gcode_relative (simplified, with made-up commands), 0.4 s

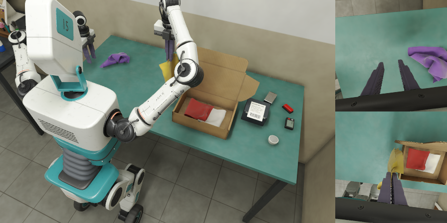R 451 -235 336, 0 0 -100, 0 -100 0, 3. L 494 295 127, 0 0 -100, 100 7 0, 39. Base. Camera -360 -579 1018, 58 25 -77, 40 -91 1

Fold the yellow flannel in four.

T1 G91 G1 X0.0 Y0.0 Z0.0 A0.0 B0.0 C0.0 S0.0
